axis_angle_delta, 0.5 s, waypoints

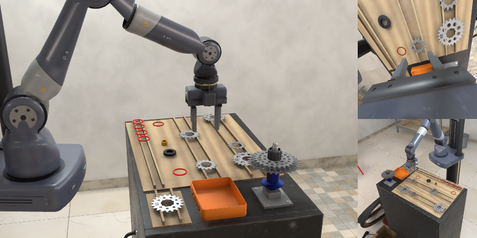R 535 122 143, 0 -1 -100, 97 22 0, 56. Base. Camera 508 -1065 624, -4 93 -36, 100 4 -1

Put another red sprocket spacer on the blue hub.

position: -14.5 13.0 -3.6; rotation: -0.18 0.30 0.94 0.9
base: 0.0 0.0 0.0
